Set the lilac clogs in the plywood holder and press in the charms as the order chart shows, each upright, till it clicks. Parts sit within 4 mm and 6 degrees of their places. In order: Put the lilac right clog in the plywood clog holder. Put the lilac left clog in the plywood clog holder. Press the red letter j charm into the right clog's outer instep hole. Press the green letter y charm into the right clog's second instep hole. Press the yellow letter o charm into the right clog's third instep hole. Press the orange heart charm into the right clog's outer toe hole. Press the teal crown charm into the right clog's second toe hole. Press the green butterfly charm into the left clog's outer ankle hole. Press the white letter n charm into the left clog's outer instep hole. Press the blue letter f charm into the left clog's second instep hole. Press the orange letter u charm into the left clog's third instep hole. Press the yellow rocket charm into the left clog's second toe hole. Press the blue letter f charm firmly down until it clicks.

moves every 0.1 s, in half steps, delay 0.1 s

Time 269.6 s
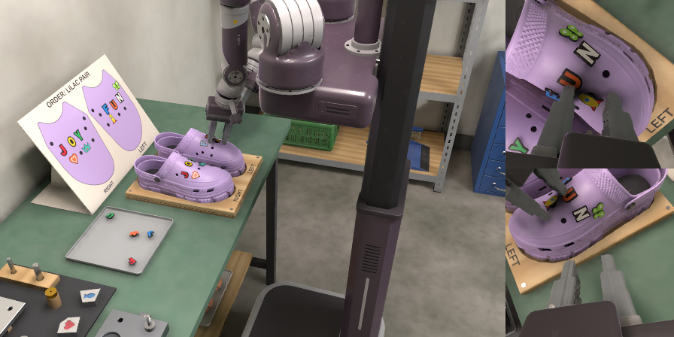C536 R482693592453570447422494562024e503584631 L473700566475596508596524514031e493578545

L499500496
L501492496
L503482493498500502500
L503470481494504509500
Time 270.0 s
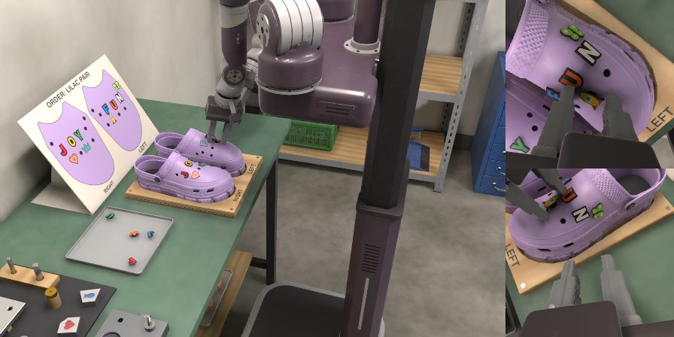C536 R482693592453571447422494562024e503584631 L473699565475596508596524514031e493577545

L500462467486510521539
L493462454481520538500e545484510
L488466447478532547500e553500502
L481468432485540529500e517490470
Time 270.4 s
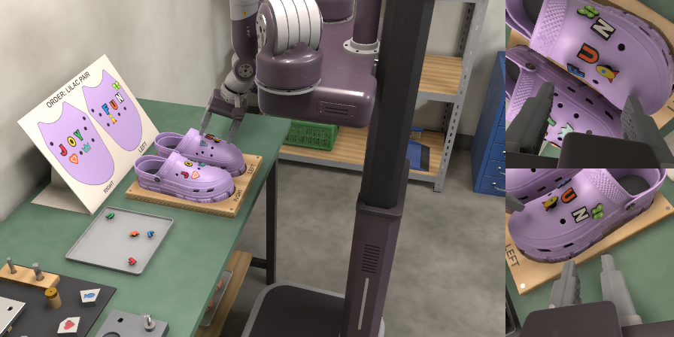C536 R482693592453571447422494562024e503584631 L472692559458591502591542501070e498572547

R501498494502500498500 L476470417494540501500e467468433
R493502475509496494500 L470476408507526474500
R486504458519492490504 L473482410517508462500
R485504454528490489500 L477486421523492461500
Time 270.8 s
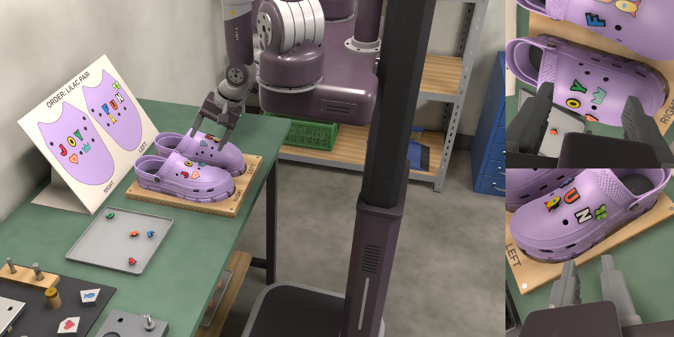C536 R481693589455574449420493560024e501583629 L466687542462592511590540480070e494566534

R490502459534488487500 L483486434526484467500
R495504460540486484500 L485486440527480470500
R491506455548482485500 L481484432537474471500
R486506448558478485500 L476484425551468470500
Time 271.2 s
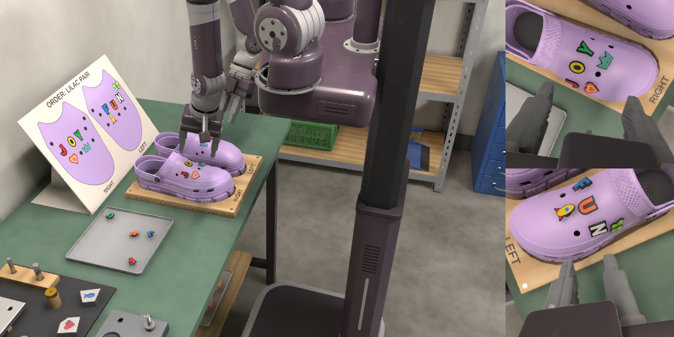C536 R479694580468589467414487550028e489577610 L462684527481595527598520497070e482561509

R483506440559478489500 L473482420559468477500
R484504436553484492500 L472482418559474487500
R490504445540492496500 L473482424548488497500
R494502458526500499500e505502430 L477486433536504505500e469536369
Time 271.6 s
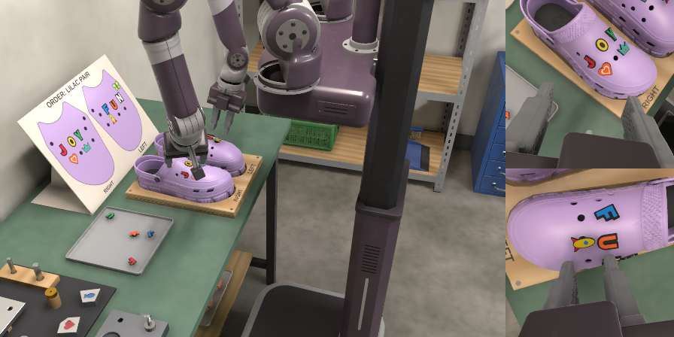C536 R475696568476597500407477530028e483571572 L455681510486580559598502521070e462565479

R496502480e502504445 L479494451520518510500e483520432
R497500494506502501500 L482500467508522511500
Re500500488 L486502480501516508500e487510474
hold
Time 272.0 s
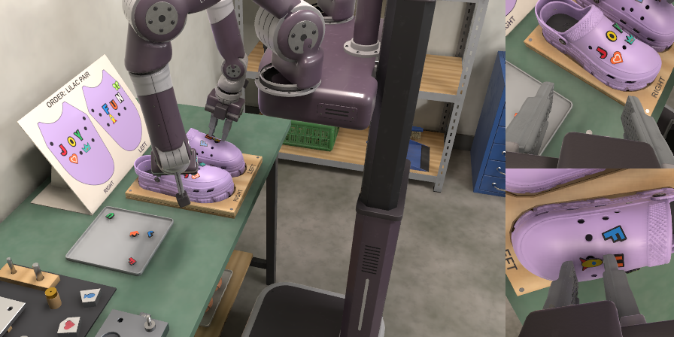C536 R474696564476597509408475529028e483572558 L451680499489571570599506510070e460570460

R502500500 L502500498500502500500
hold
R504498501 L502498502
hold
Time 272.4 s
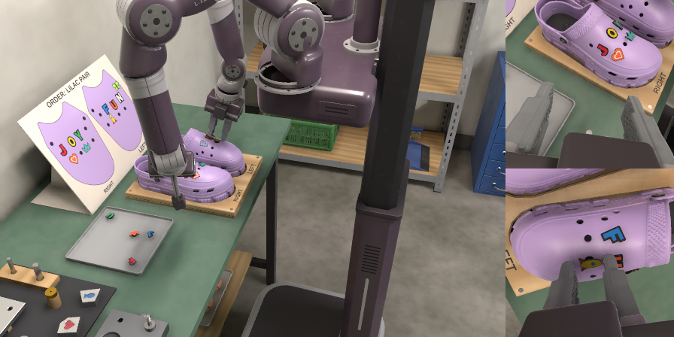C536 R474696564476597509408475529028e484572558 L451680498490571570599506508070e458571458

hold
L503498504
R503500506 L505498505
L505498505
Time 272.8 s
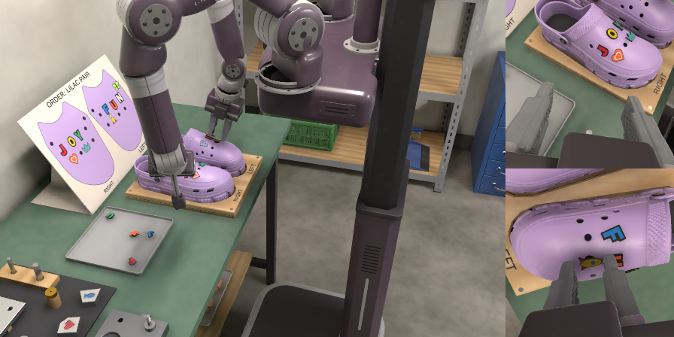C536 R474696564476597509408475529028e484572558 L451680499490571570599506508070e458571458

hold
hold
L502498502
R502498502500500500480
R502502502498502500500
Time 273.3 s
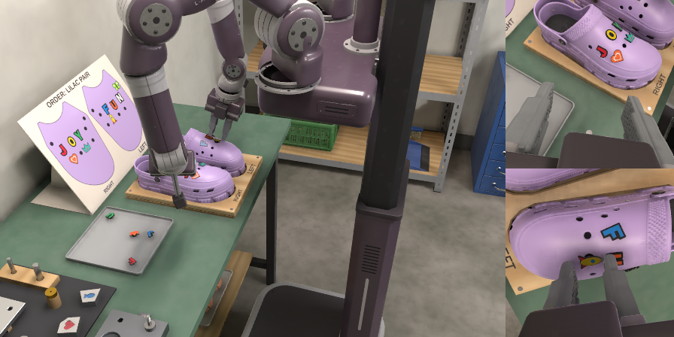C536 R475697564476597509408475529028e483572559 L451680499490571570599506508070e458571458

R502508502
R502510502
R502506502
R500504500
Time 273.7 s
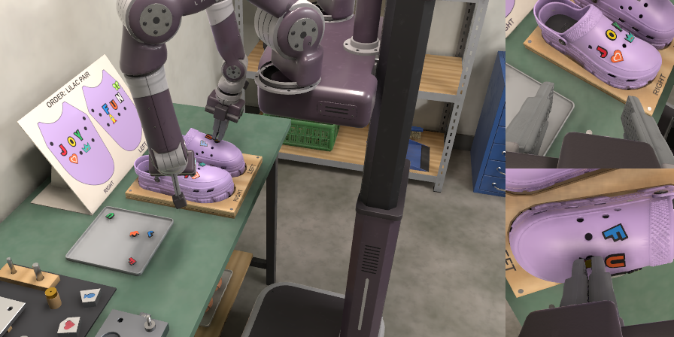C536 R475698565476597508408475530006e483573559 L451680499490571570599506508070e458571458

hold
R500504502
R502506502
R502504502
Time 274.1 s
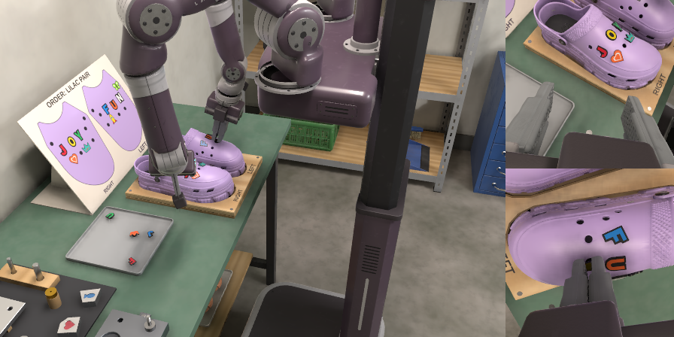C536 R474699564476597508408475530006e483574559 L451680499490571570599506508070e458571458

hold
hold
hold
R500502502
hold
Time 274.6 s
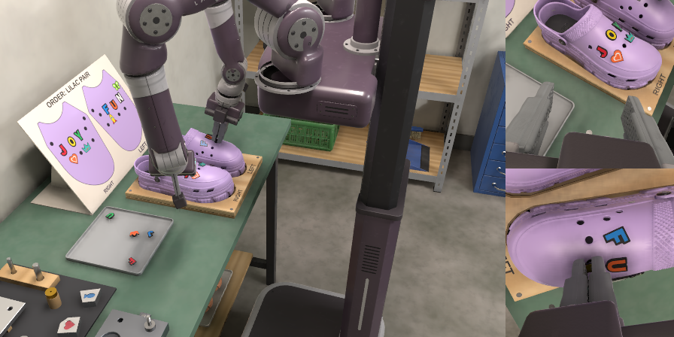C536 R474700565476597508408475530006e483575559 L451680499490571570599506508070e458571458

R500502502
hold
hold
R501504504491498508500
R501504504485494517500
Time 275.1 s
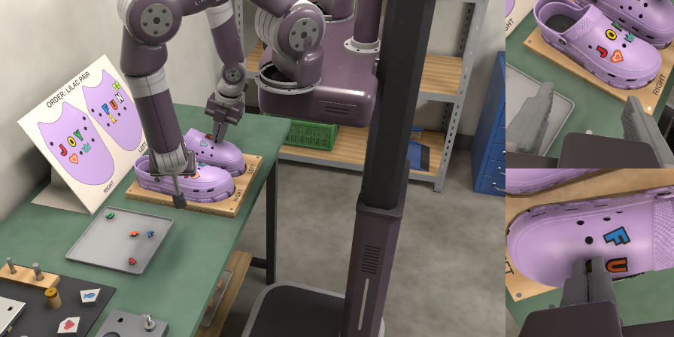C536 R474700564476597508408475530006e483575559 L451680499490571570599506508070e458571458

R503504504482492522500
R503504504482492522500
R503504504479494520500
R502504502481494520500
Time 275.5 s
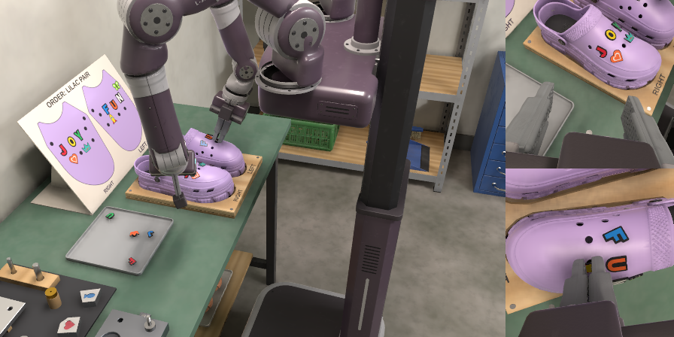C536 R474700565463593496410466529006e484578567 L451680499490571570599506508070e458571458

R502504500485496517500
R502504498492496512500
R503506493500498502500
R504506487507498495500
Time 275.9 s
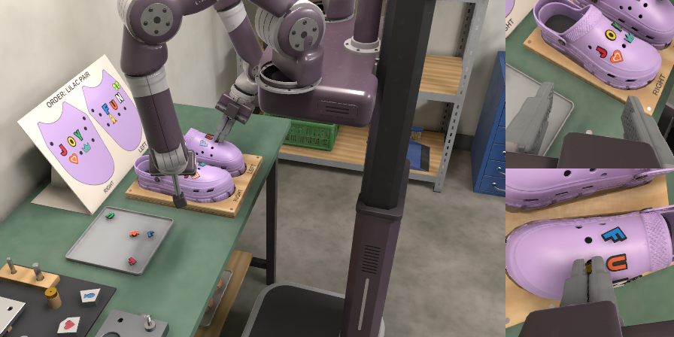C536 R475700565453587485414458530006e485583575 L451680499490571570599506508070e458571458

R501506484515500491500
R495508483520500488500
R491508485519500484500
R491508487513500481500
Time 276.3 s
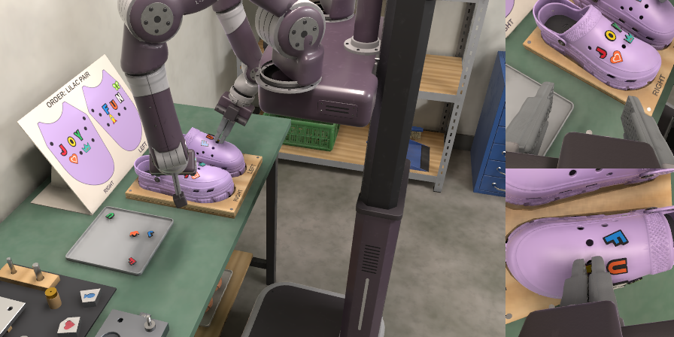C536 R475700564457590494412459526006e485581565 L451680500490571570599506508070e458571458

R492508489505500485500
hold
hold
hold
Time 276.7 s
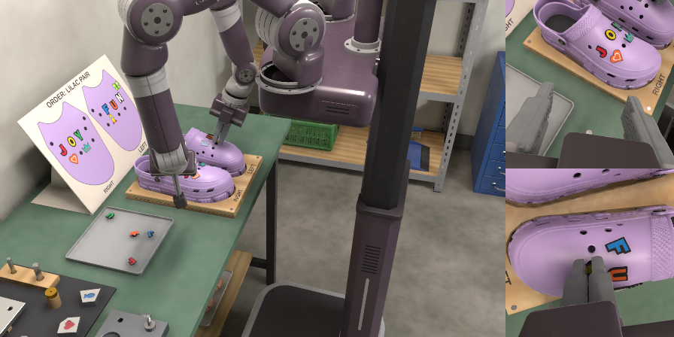C536 R474700562466594500409466524006e485578560 L451680499490571570599506508070e458571458

R498506500498498511500
R498504500499496516500
R498506498506496511500
R497508493512498500500
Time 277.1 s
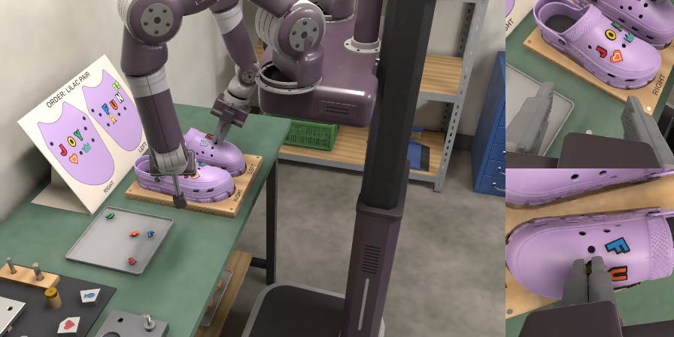C536 R474700562460592500411461523006e485579560 L451680499490571570599506508070e458571458

R494508489519500492500
R491510487522500488500
R492510489521502482500
R490510492516504479500
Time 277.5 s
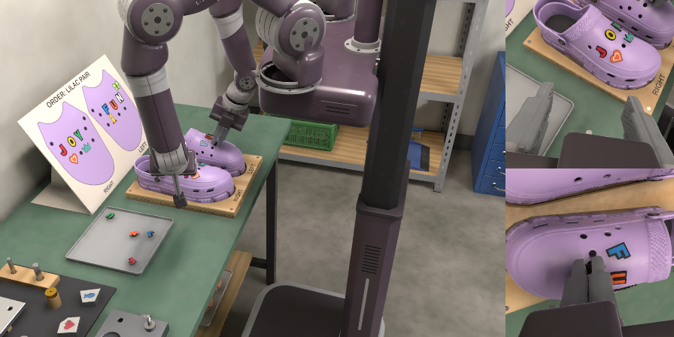C536 R473700561463592512409461517006e486579551 L451680499490571570599506508070e458571458

R491510496514506475500
R493512495510506476500
R495512497505504485500
hold
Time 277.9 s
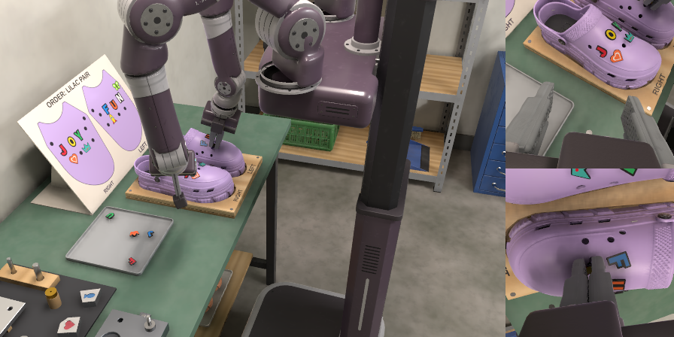C536 R472700559479595523405475517006e482577545 L451680499490571570599506509070e458571458

hold
hold
hold
R499508504495500505500
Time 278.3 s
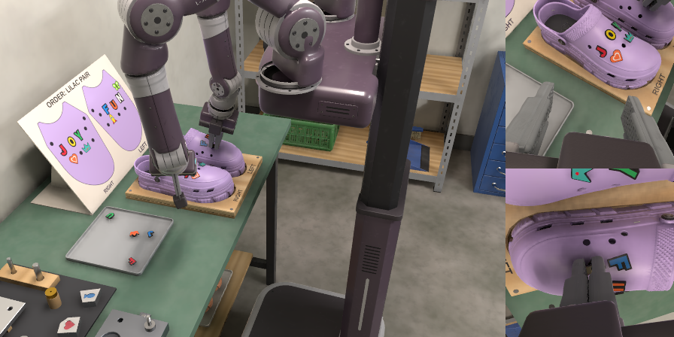C536 R472701559482595525404477518006e482577544 L451680499490571570599506508070e458571458

R501506506492498510500
R501504508488498512500
R503504507490498510500
R503504506497500505500
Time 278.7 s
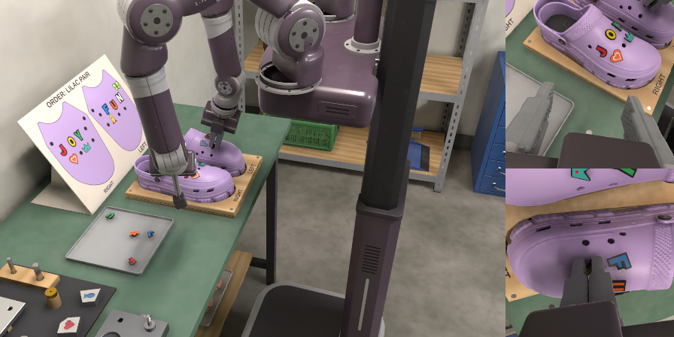C536 R472700559476595520406472518006e484577547 L451680499490571570599506508070e458571458

R500506502504500497500
R496506501508502490500
R494508499507504484500
R489510498510506486500
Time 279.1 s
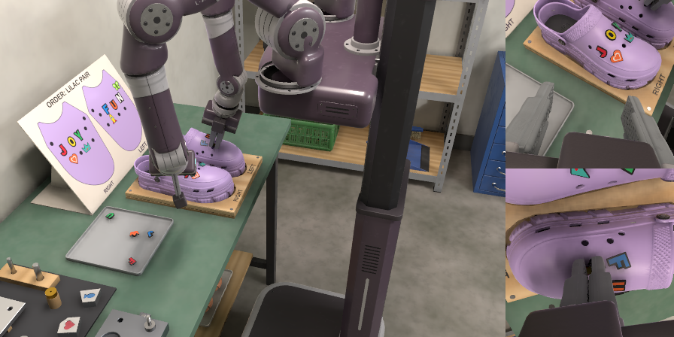C536 R472701559477595522405473518006e483577546 L451680499490571570599506508070e458571458

R489512496510504490500
hold
R492510501502498500500
hold
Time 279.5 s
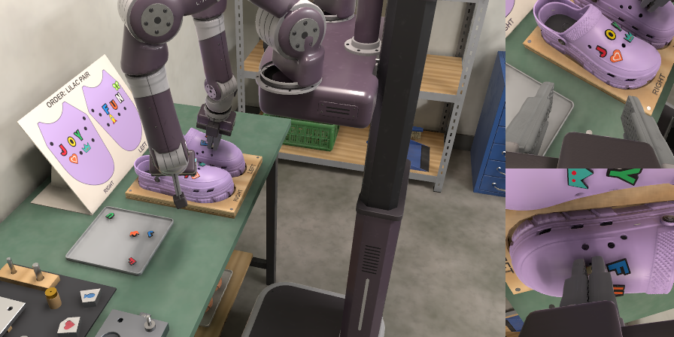C536 R471701558486595528404480519006e480578542 L451680499490571570599506508070e458571458

hold
R500508508496496503500
R501510514493494505500
R499512516489492508500
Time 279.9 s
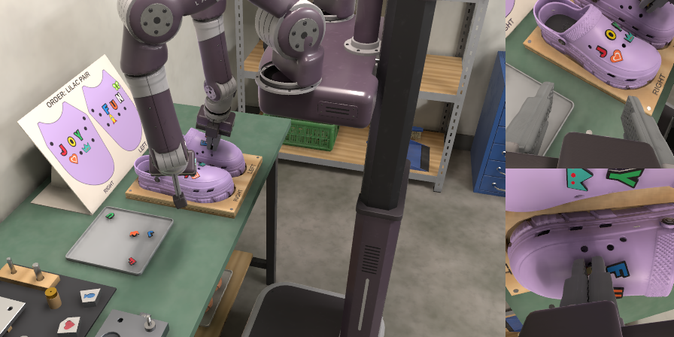C536 R471702558484595527404479517006e480578544 L451680499490571570599506508070e458571458

R499514516488494510500
R499514516
R499514516498500500500
hold
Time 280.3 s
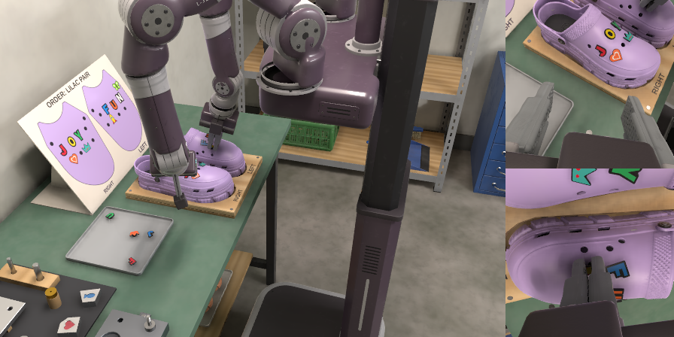C536 R471702558478596519404475515006e482578548 L452680499490570570599506509070e458571459

hold
R501516516500506490500
R503518516496510480500
R503520518496510478500
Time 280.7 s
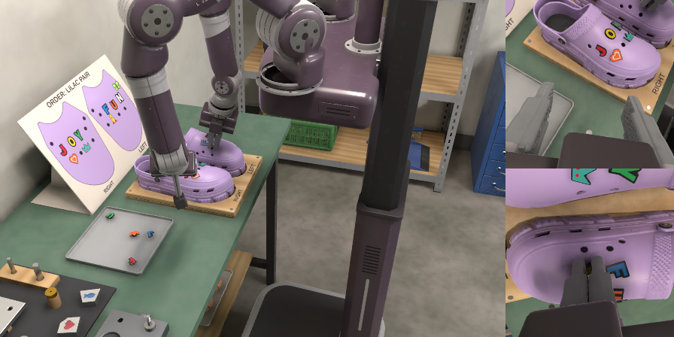C536 R471702558480596518404477516006e482577549 L452680499490570570599506509070e458571459

R503520518499506482500
R503520518499506484500
R503520516500506488500
R503520516502502498500
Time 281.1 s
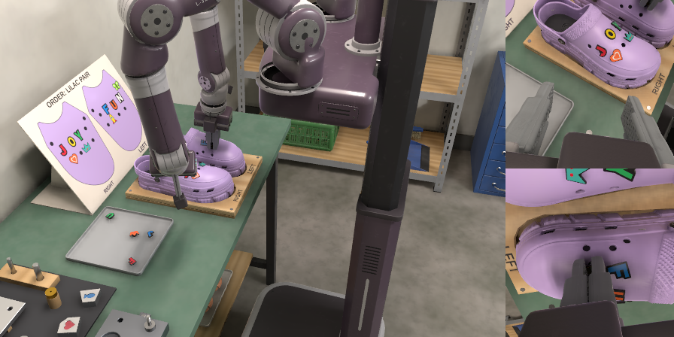C536 R471701559494599516403491521006e476576552 L451680499490571570599506509070e458571459

R503520516506498509500
R503520516507496515500
R501520516507494515500
R501518514508492519500
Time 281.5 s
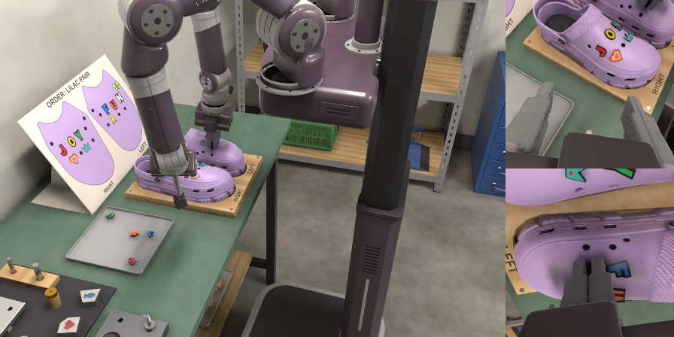C536 R471702559490598517403487520006e478576551 L452680499490571570599506508070e458571459

R501518514508492523500
R500518512505496517500
hold
R498518513502500500500
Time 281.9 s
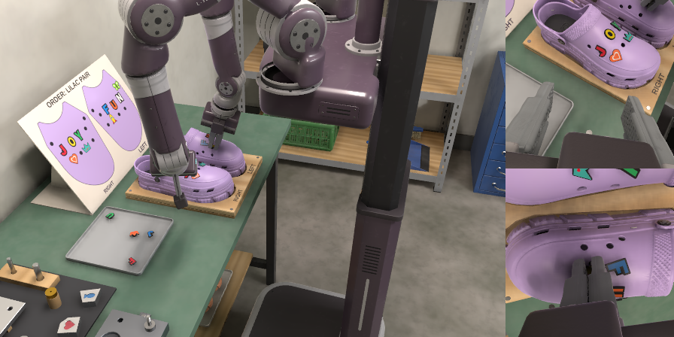C536 R471702559474595519405471514006e484579548 L452680499490571570599506508070e458571459

hold
hold
R501518516497506486500
R501518518495510474500
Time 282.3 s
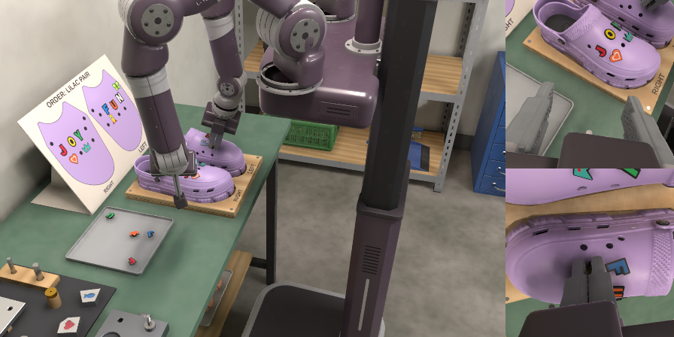C536 R471702559475595520405472514006e483578549 L452680499490571570599506508070e458571459

R504518520497510474500
R503518518501508482500
R503516516501506486500
R503516516502506489500
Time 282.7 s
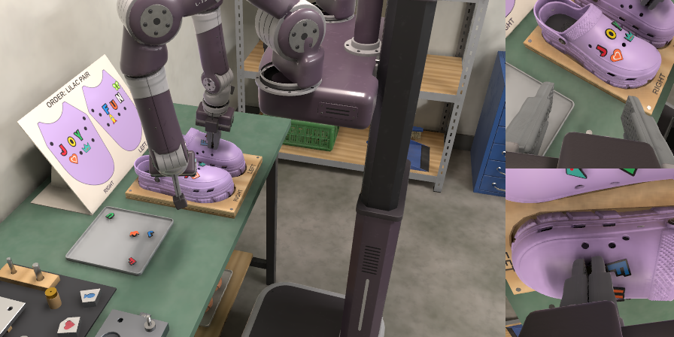C536 R471702560491598518403487519006e478577551 L451680499490571570599506509070e458571459

R503518516511502502500
R503518516519496515500
R503518516523496516500
R501518516524498510500
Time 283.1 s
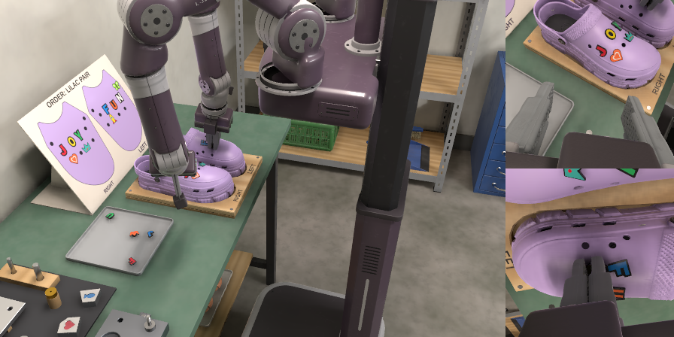C536 R471702560490597524403485519006e477577547 L451680499490571570599506508070e458570459

R501518516520502500500
R503518514517504493500
R503516514514506489500
R503516514514506487500
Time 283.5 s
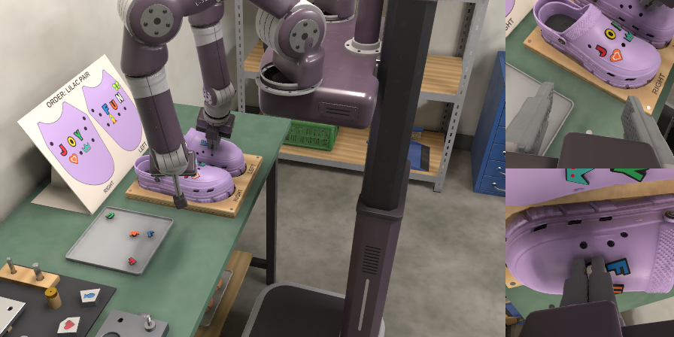C536 R471702560488592538403481517006e478580539 L451680499490571570599506508070e458570459

R502516512520506490500
R502516510527506493500
R504516509520504496500
hold
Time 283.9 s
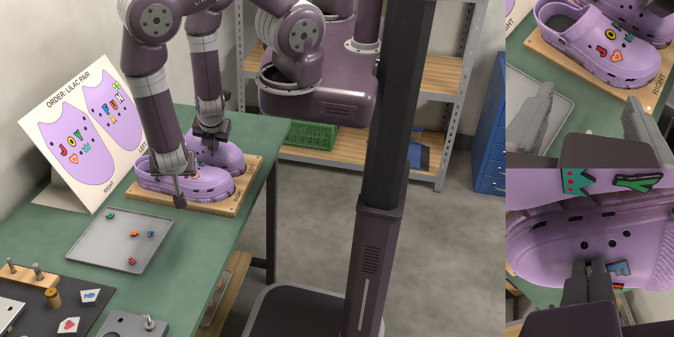C536 R471702559497586552403485520006e478584534 L451680499490571570599506508070e458570459

hold
hold
R505502503
R506488497
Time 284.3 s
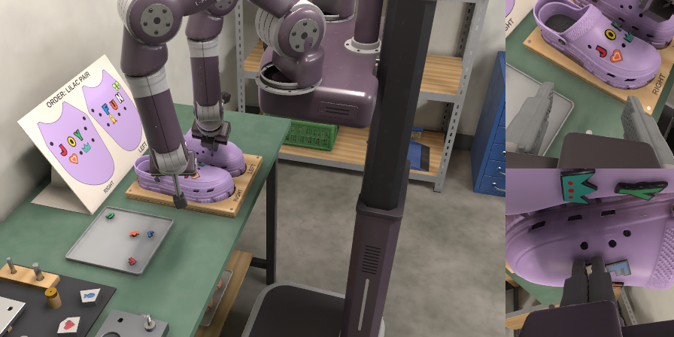C536 R471702559498584555403485520006e479586532 L451680499490571570599506508070e458571459

R501472496504510509500
R499460494508524523516
R498458498507546539500
R494464503506566552500
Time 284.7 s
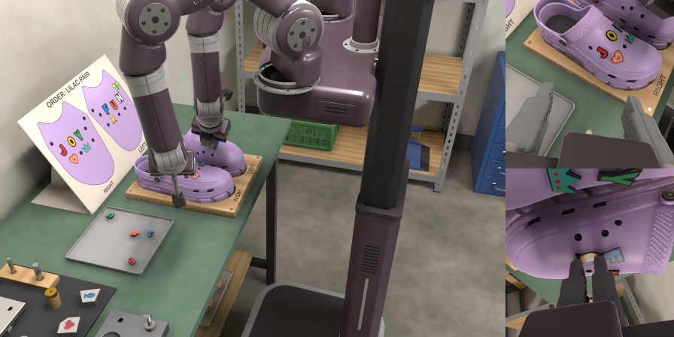C536 R471697559496582557408474530022e481580530 L451680499490571570599506508070e458570458

R483474505503576558500
R477484506501580561500
R479500506499580561500
R482516501499580559500
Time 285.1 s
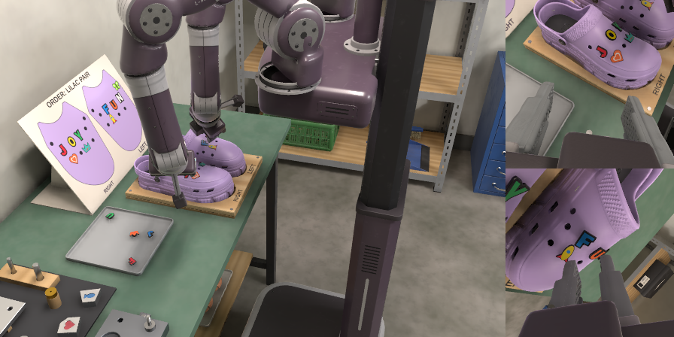C536 R468692559494579561447446565022e481579530 L451680499490571570599506508070e458571459

R490526502499580559500
R494526503498574553500
R499516504498548535500
R500506502
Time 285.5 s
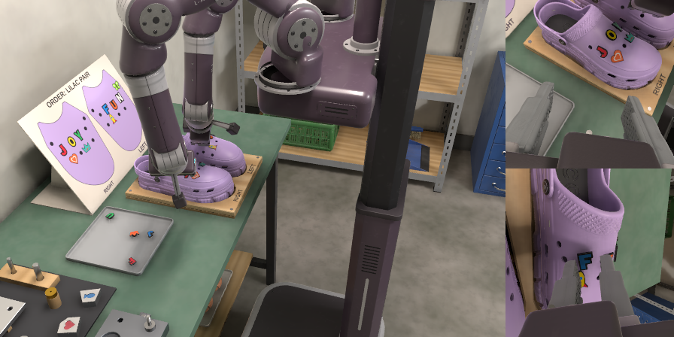C536 R465696559497578563515438577022e480585532 L451680499490571570599506508070e458571458

hold
hold
hold
hold
R503504506499494496500
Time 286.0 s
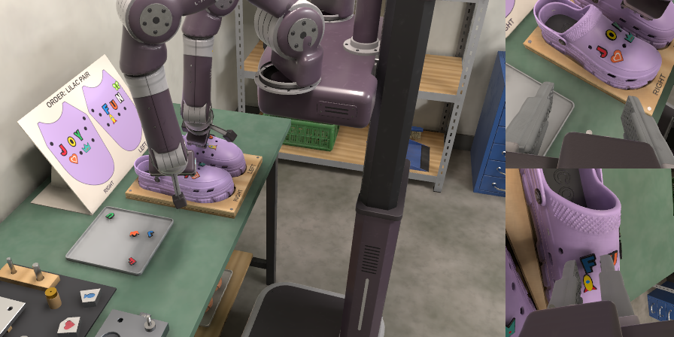C536 R464697559498578563525440576022e480586532 L451680499490571570599506508070e458571458

R503508507499488492500
R504512509500486490500
R504510509500486490500
hold
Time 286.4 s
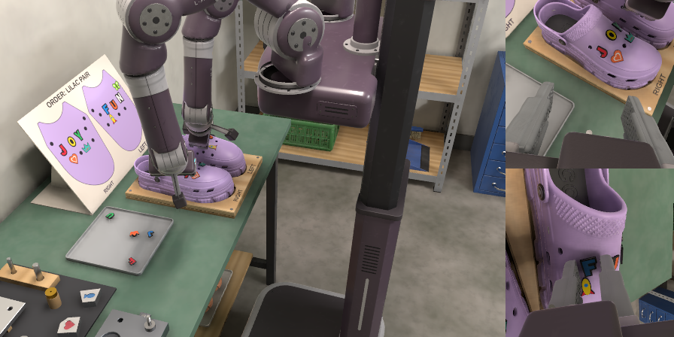C536 R465699561498578563515438577022e480587532 L451680499490571570599506508070e458571458

R503502504500496498500
R502500502
hold
hold
R502500502
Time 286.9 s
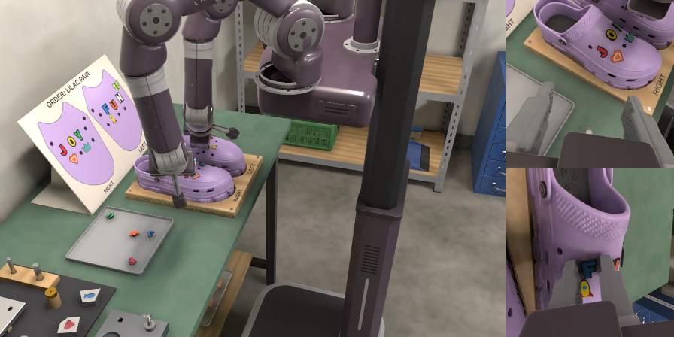C536 R465700561497578562512438578022e479588533 L451680499490571570599506508070e458571458

R503502504
R503502504
R503502504498500502500
R501502504
R502498502500500500500
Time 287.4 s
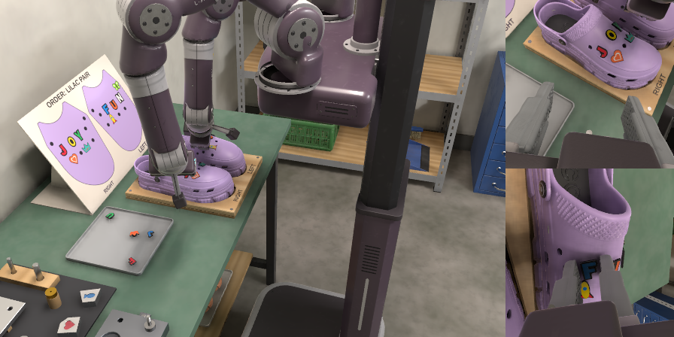C536 R465700562497578562512439578022e479588533 L451680499490571570599506508070e458571458

hold
hold
hold
hold
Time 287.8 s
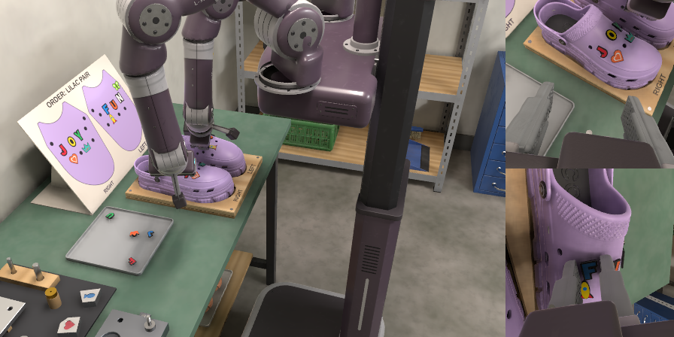C536 R465700562497578562512439578022e479588533 L451680499490571570599506508070e458571458

hold
R502500502
R502500502500500500478
hold
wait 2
